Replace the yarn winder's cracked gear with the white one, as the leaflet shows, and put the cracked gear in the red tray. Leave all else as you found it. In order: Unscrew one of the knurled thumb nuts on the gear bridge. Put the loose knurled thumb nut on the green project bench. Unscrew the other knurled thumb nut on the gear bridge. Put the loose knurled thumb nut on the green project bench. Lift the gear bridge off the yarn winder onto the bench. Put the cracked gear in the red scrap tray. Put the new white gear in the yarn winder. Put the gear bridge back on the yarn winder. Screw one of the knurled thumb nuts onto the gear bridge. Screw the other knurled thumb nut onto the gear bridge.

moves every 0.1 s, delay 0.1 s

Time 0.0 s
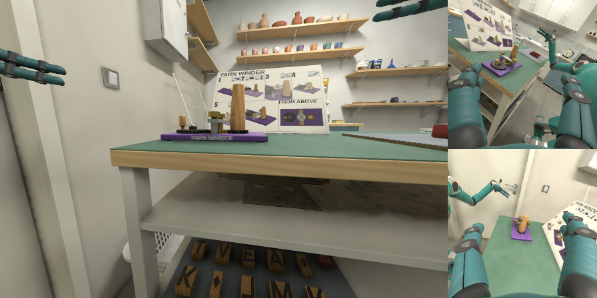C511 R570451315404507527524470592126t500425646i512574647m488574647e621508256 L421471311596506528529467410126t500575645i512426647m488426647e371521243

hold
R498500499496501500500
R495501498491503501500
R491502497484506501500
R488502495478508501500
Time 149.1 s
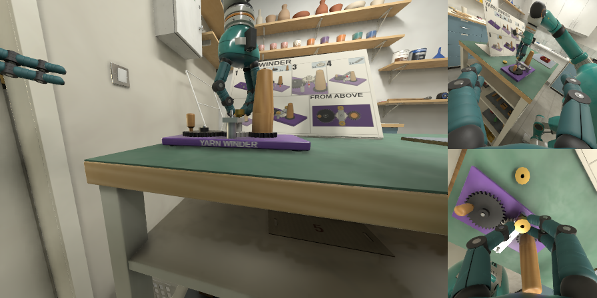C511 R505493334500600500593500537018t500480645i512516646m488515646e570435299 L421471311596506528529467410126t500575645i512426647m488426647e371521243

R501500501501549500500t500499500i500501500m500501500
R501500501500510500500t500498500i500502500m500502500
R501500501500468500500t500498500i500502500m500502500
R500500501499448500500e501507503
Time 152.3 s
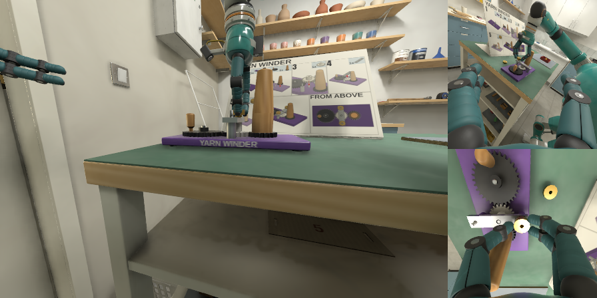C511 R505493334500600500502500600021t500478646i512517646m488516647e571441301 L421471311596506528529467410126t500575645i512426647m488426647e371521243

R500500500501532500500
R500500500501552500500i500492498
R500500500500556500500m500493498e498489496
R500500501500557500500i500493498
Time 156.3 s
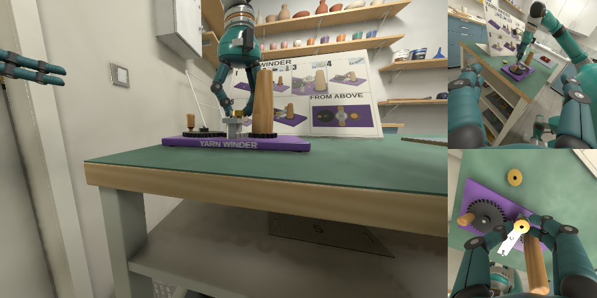C511 R505493335500600500591500541024t500477645i512519646m488517646e570436299 L421471311596506528529467410126t500575645i512426647m488426647e371521243

R500500500499443500500
R500500500500444500500t500504500i500497500m500498500e500507503
R500500500500444500500
R500500500499451500500t500499500i500500501m500501500
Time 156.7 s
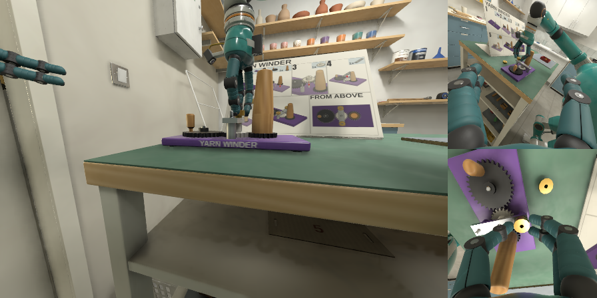C511 R505493335500600500531500595023t500478645i512518646m488517646e571440301 L421471311596507528529467410126t500575645i512426647m488426647e371521243

R500501500499490500500t500503499i500499500m500499500
R500501500500533500500t500507497i500496498m500495498e499494498
R500500500501553500500t500511496i500492497m500491497
R500499500501556500500
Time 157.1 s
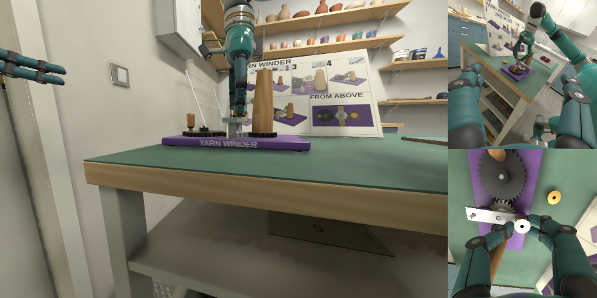C511 R505493334500600499514500599020t500479645i512517646m488516646e571440301 L421471311596506528529467410126t500575645i512426647m488426647e371521243

R500499501501556500500m500494498e498489496
R500499501501557500500
R500499501501557500500t500509498i500495499m500495499
R500499501501556500500t500507498i500496499m500496499
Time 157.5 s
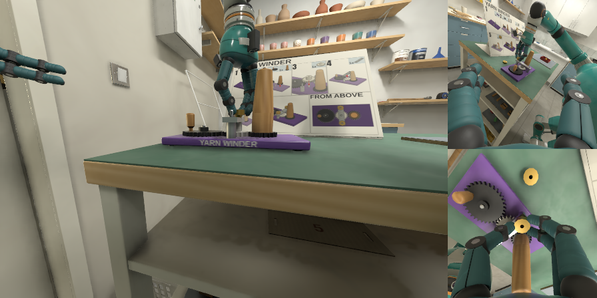C511 R505493334500600500583500555018t500480645i512516646m488514646e570436300 L421471311596506528529467410126t500575645i512426647m488426647e371521243

R500499501501556500500t500502499i500498499m500498499e498488495
R500499501501549500500t500499500i500501500m500501500
R501499501500511500500t500498500i500502500m500502500
R500500501500468500500
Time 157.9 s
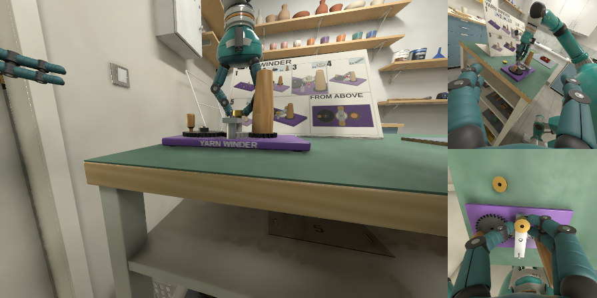C511 R505493334500600500597500477021t500478645i512517646m488516646e569433298 L421471311596506528529467410126t500575645i512426647m488426647e371521243

R500500500500447500500
R500500499499444500500e502508503
R500500500499443500500t500502499
R500501500499444500500
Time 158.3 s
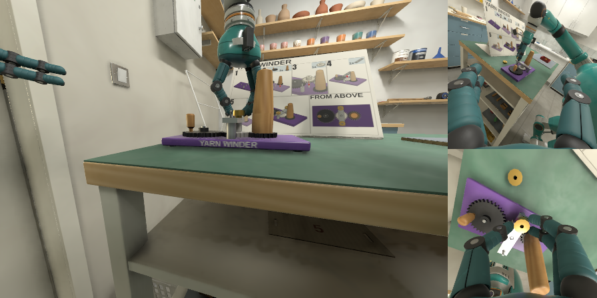C511 R505493334500600500591500541023t500477645i512518646m488517646e570436299 L421471311596506528529467410126t500575645i512426647m488426647e371521243

R500501500499444500500e501508503
R500500500499444500500t500498501i500497500m500498500
R500500500500443500500t500502500i500498500
R500500500500451500500t500506499i500495499m500495499
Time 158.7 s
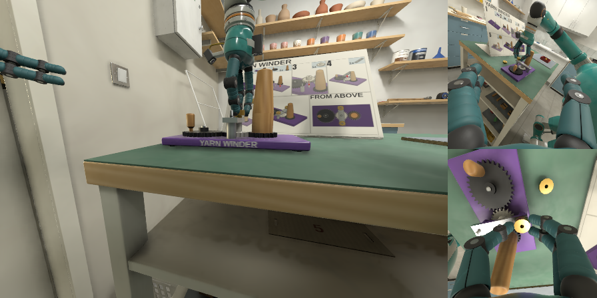C511 R505493335500600500521500598022t500477645i512517646m488516646e571441301 L421471311596506528529467410126t500575645i512426647m488426647e371521243

R500500500500490500500t500510497i500493498m500493498
R500500500500532500500i500493497e499494498
R500500500501552500500t500510497i500492497m500492497
R500500500501557500500
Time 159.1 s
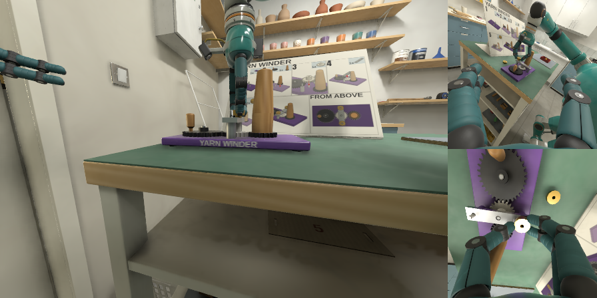C511 R505493335500600500514500599018t500480645i512515646m488515646e571441301 L421471311596506528529467410126t500575645i512426647m488426647e371521243

R500500500501556500500i500493498m500493498e498489496
R500500501501556500500
R500500501501557500500
R500500501501557501500t500507498i500495498m500495498e498489496
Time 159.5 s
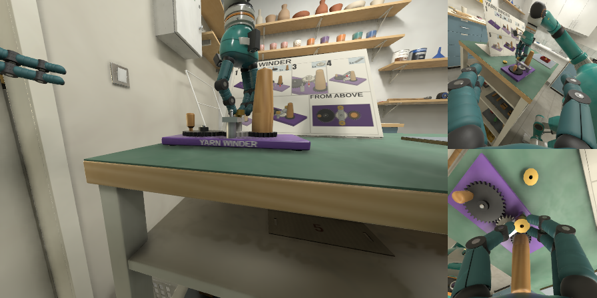C511 R505493334500600500583500556018t500480645i512515646m488514646e570436300 L421471311596506528529467410126t500575645i512426647m488426647e371521243

R500500501501556501500t500502499i500498499m500498499
R500500501500549500500t500499500i500501500m500501500
R500500501500510500500t500498500i500502500m500502500
R500500501500468500500t500498500i500502500m500502500
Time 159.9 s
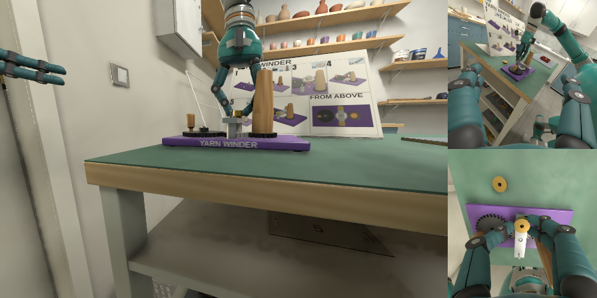C511 R505493334500600500598500480020t500479645i512516646m488515646e569433298 L421471311596506528529467410126t500575645i512426647m488426647e371521243

R500500501499448500500e502508503
R500500500499444500500i500501500
R500500500500443500500t500501500
R500500500500444500500i500503500m500503500
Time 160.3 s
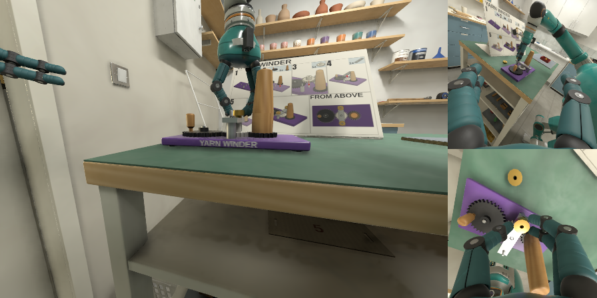C511 R505493335500600500586500550024t500477645i512518646m488517646e570437300 L421471311596506528529467410126t500575645i512426647m488426647e371521243

R500500500499444499500e499507503
R500500500499443499500t500499500i500497500m500497500
R500500500499444500500t500502500i500497500m500497500
R500501500499447500500t500506499i500495499m500495499
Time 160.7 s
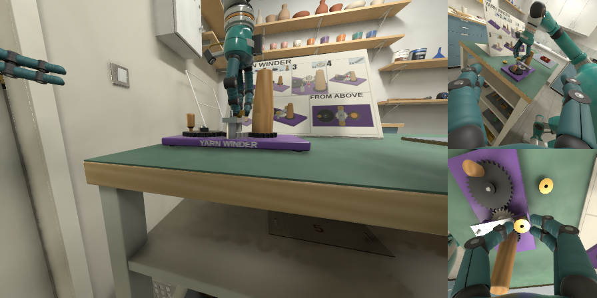C511 R505493335500600500531500595025t500477645i512519646m488519646e570439301 L421471311596506528529467410126t500575645i512426647m488426647e371521243

R500501500500467500500t500511497i500493498m500493498
R500500500t500510497i500493498m500493498
Rt500510497i500492498m500493498
Rm500493498
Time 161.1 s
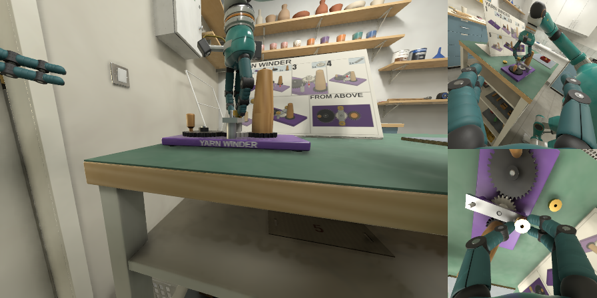C511 R505493334500600500481500598019t500480645i512516646m488515646e571442302 L421471311596506528529467410126t500575645i512426647m488426647e371521243

R500500500500504500500
R500500500500523500500e499494498
R500500500500544500500
R500500500501554500500
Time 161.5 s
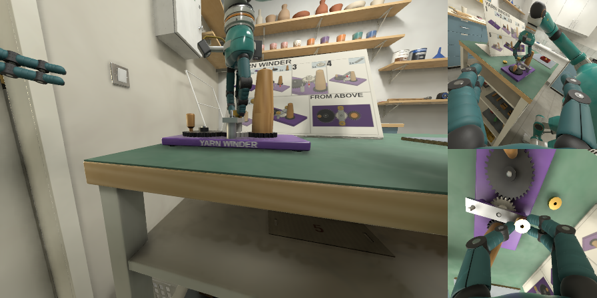C511 R505493334500600500495500600018t500480645i512515646m488515646e571441301 L421471311596506528529467410126t500575645i512426647m488426647e371521243

R500500500501556500500e498490497
R500500500501556500500
R500500500501556500500
R501500500501556501500e499490496
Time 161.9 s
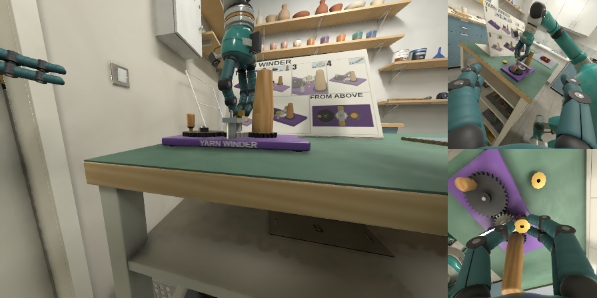C511 R505493334501600500570500572018t500480645i512515646m488515646e570437300 L421471311596506528529467410126t500575645i512426647m488426647e371521243

R501500501501557501500t500507497i500495498m500495498
R500500501500556500500t500503499i500498499m500498499
R500500501500549500500t500499500i500501500m500501500
R500500500500510500500t500498500i500502500m500502500
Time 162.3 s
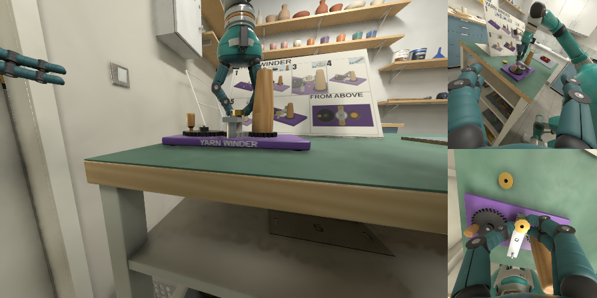C511 R505493335500600500600500496019t500479645i512515646m488515646e570434299 L421471311596506528529467410126t500575645i512426647m488426647e371521243

R500500500500468500500t500497500i500503500m500502500e501502501
R500500500500448500500
R500500500499444500500
R500501500499443500500t500501500i500502500m500502500
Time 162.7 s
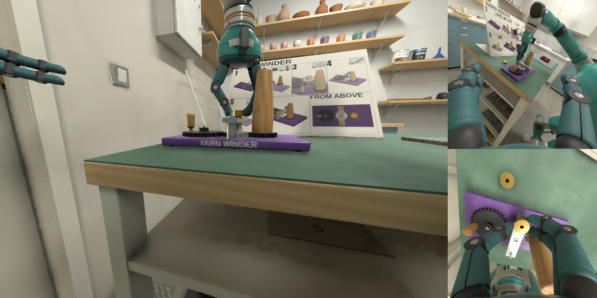C511 R504493335500600500598500521024t500476645i512518646m488518646e570434299 L421471311596506528529467410126t500575645i512426647m488426647e371521243

R500500500499443500500t500502500i500503500m500503500
R500500500500443500500t500501500m500503500e501505502
R500500500500444500500t500503500i500496500m500496500
R500499500500443500500t500499500i500496500
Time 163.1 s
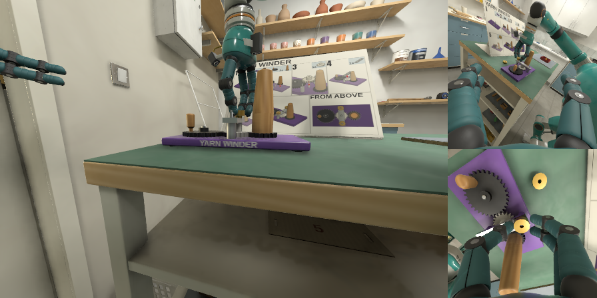C511 R505493335500600500541500591026t500477645i512521646m488520646e571439301 L421471311596506528529467410126t500575645i512426647m488426647e371521243

R500500500499451499500t500499500i500496500
R500501500500490500500t500502500i500500499m500500499
R500500500500532500500t500507498i500497499m500498499
R500500500500552500500t500511497i500495498m500495498e498491497
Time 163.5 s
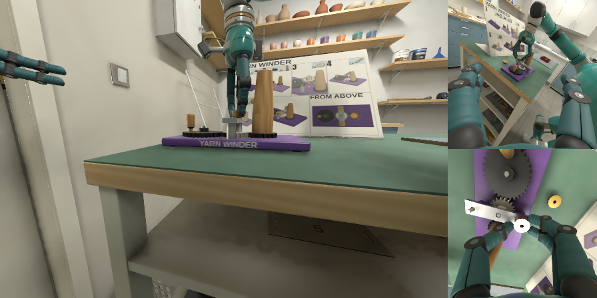C511 R505493335500600500504500600022t500478645i512517646m488516646e571441301 L421471311596506528529467410126t500575645i512426647m488426647e371521243

R500500500501557500500i500494498
R500500500501557500500t500509497m500494498
R500499501501556500500t500509497i500494498e499490496
R500500501501557500500t500510497m500493498
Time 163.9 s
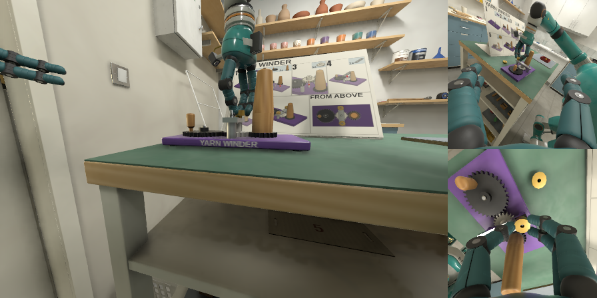C511 R505493334500600500577500564018t500480645i512516645m488515646e570437300 L421471311596506528529467410126t500575645i512426647m488426647e371521243

R500500501501556500500t500507498i500495499m500495499
R501500501501557500500t500502500i500499500m500498500e499489495
R501500501501549500500t500499500i500501500m500501500
R501500501500510500500t500498500i500502500m500502500
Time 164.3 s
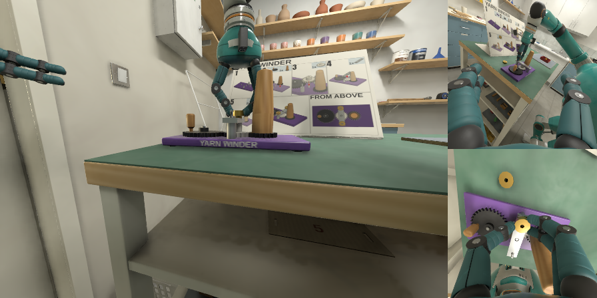C511 R505493334500600500600500497019t500480645i512516646m488515646e570434298 L421471311596506528529467410126t500575645i512426647m488426647e371521243

R500500501499469500500
R500500500499448500500
R500500499500444500500e503508503
R500500500500443500500
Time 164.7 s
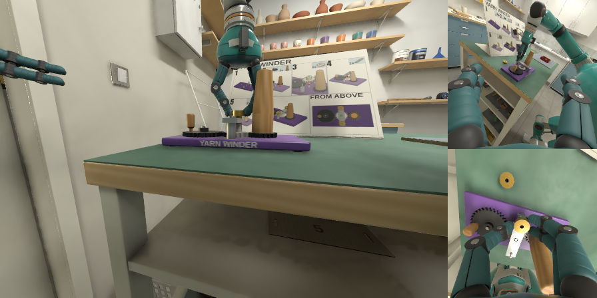C511 R505493335500600500598500521023t500477645i512518646m488517646e570436299 L421471311596506528529467410126t500575645i512426647m488426647e371521243

R500500500499443500500
R500501500499444500500e500507503
R500500500499444500500t500504500i500498501m500498501
R500499500500444500500t500501500i500500501m500501501
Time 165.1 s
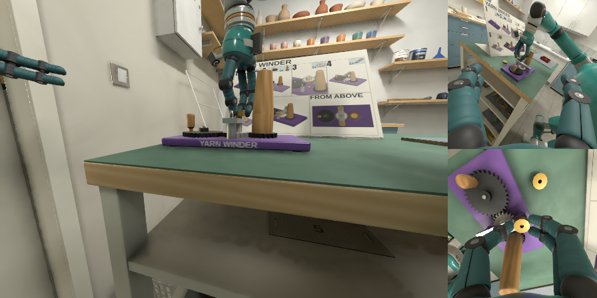C511 R505493335500600500550500587023t500477645i512518646m488517646e571439300 L421471311596506528529467410126t500575645i512426647m488426647e371521243

R500500500500452500500t500503499i500499500m500499500
R500501500500490500500t500506497i500496498m500496498
R500501500500532500500t500510496i500493497m500493497e499494498
R500500500500552500500
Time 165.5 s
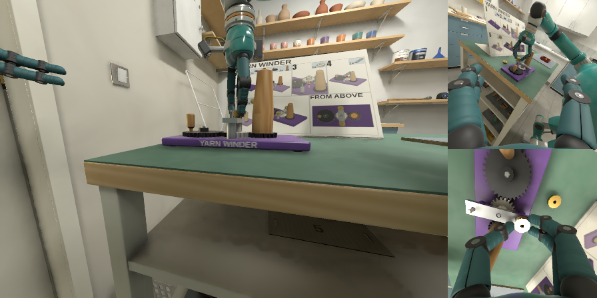C511 R505493334500600500497500600020t500479645i512517646m488516646e571442301 L421471311596506528529467410126t500575645i512426647m488426647e371521243

R500499501500556500500t500509497m500493498
R500499501501557500500m500494498e498489496
R500499501501557500500
R500499500501557500500
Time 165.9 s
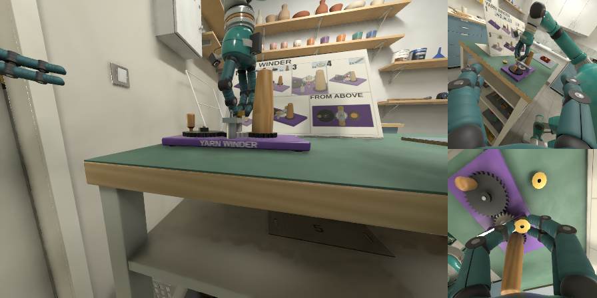C511 R505493334500600500569500572018t500480644i512516646m488515646e570438300 L421471311596506528529467410126t500575645i512426647m488426647e371521243

R501499501501557500500t500507498i500496499m500496499
R501499501501556500500t500502500i500499500m500499500e499489495
R501499501501549500500t500499500i500501500m500501500
R500500500500510500500t500499500i500502500m500501500
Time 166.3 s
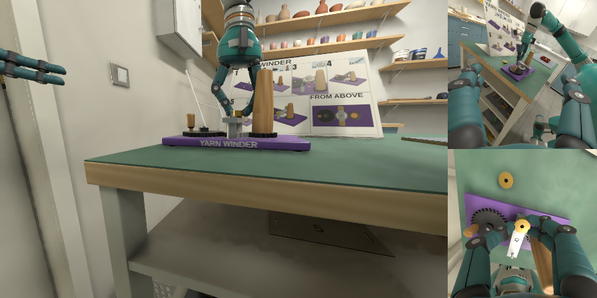C511 R505493334500600500600500496019t500479645i512516646m488515646e570434298 L421471311596506528529467410126t500575645i512426647m488426647e371521243

R500500500499468500500
R500500500499448500500e502508503
R500501500499443500500
R500500500500443500500m500500499
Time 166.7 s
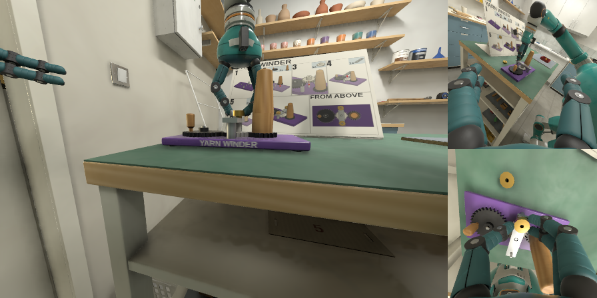C511 R505493335500600500598500520022t500478645i512518646m488517646e570435299 L421471311596506528529467410126t500575645i512426647m488426647e371521243

R500500500500444500500t500500499
R500500500499443500500e501508503
R500501500499444499500t500499500i500498501m500498501
R500500500500443500500t500501500i500499500m500501501
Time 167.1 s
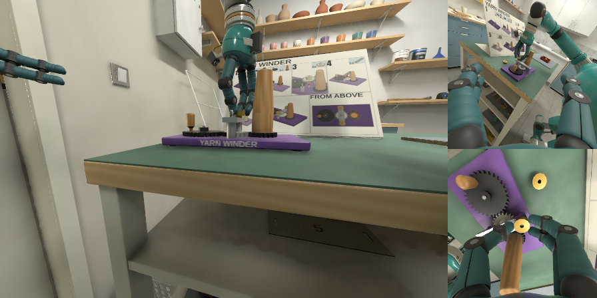C511 R505493335500600500550500586023t500477644i512518646m488517645e571439301 L421471311596506528529467410126t500575645i512426647m488426647e371521243

R500501500499447500500t500506499i500497499m500498499e500505502
R500500500499467500500t500510498i500494498m500494498
R499500500500488500500i500493498
R500500500t500507498i500494498
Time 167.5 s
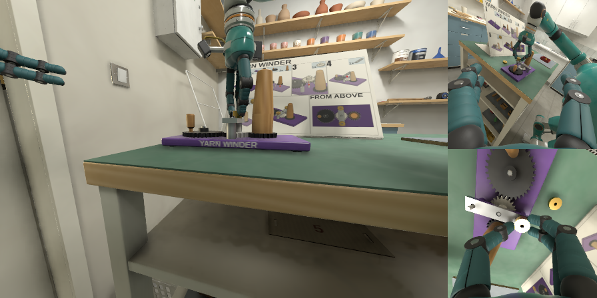C511 R505493334500600500483500599019t500479644i512516646m488516645e571442301 L421471311596506528529467410126t500575645i512426647m488426647e371521243

Rt500505498i500496499m500496499
R500500500500504500500
R500500500500523500500
R500500500500544500500
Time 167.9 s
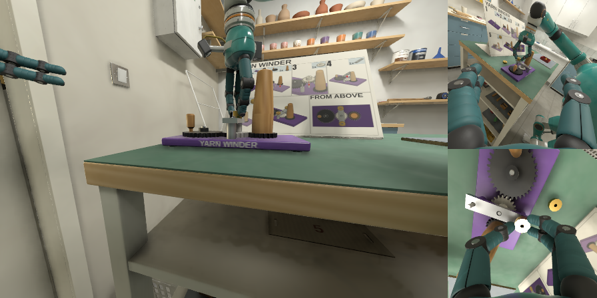C511 R505493334500600500483500599019t500480645i512516646m488515646e571442301 L421471311596506528529467410126t500575645i512426647m488426647e371521243

R500500500501555500500
R500500500501556500500
R500500500501557500500t500507498e499490496
R500500501501557500500t500508497i500495498m500495498
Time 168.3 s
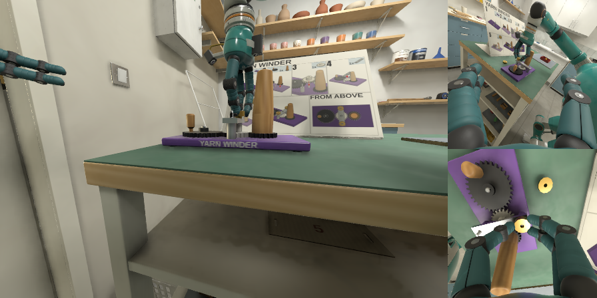C511 R505493334500600500561500579019t500479644i512516646m488515646e570438300 L421471311596506528529467410126t500575645i512426647m488426647e371521243

R500499501501557500500t500509497i500494498m500494498
R500499501501557500500t500507498i500495499m500495499e498490496
R501500501501556500500t500502500i500499500m500498500
R501500501501549501500t500499500i500501500m500501500
